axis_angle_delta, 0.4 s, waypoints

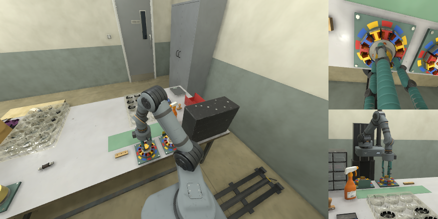R 500 95 74, 1 -1 -100, 80 -59 1, 49. Base. Camera 19 137 821, 71 -28 -64, -37 -93 0

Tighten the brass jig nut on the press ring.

position: 0.0 0.1 0.0; rotation: -0.01 0.01 1.00 52.2
base: 0.0 0.0 0.0
